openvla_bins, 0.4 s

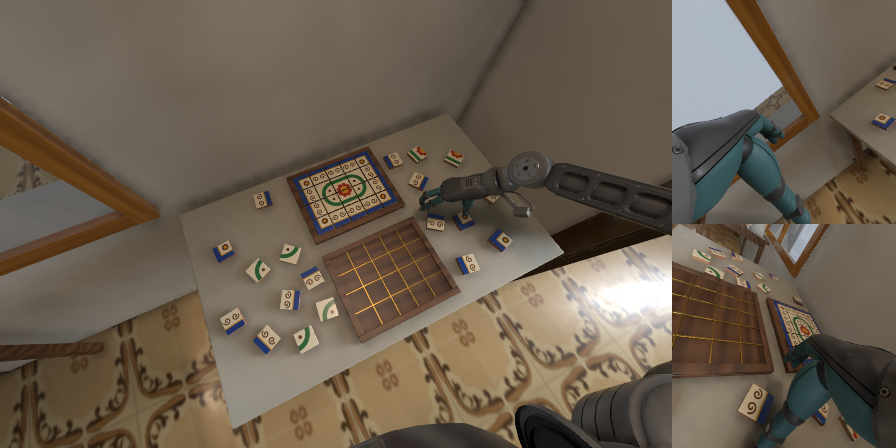R 300 -42 723, 0 38 92, -98 -19 7, 96, tips 15 -12 123, 23 106 124, 6 106 125, -10 40 66. L -549 157 390, 1 39 92, 33 87 -37, 96, tips 15 12 123, 23 -106 124, 6 -106 125, -10 -40 66. Base. Head -19 67. Camera 733, 0 -39 -92

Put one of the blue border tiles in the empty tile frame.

128 128 128 128 128 128 255 128 128 128 128 128 128 128 128 128 128 128 128 140 112 148 129 134 121 255 128 128 128 128 128 128 128 128 128 128 128 128 128 128 128 128 128
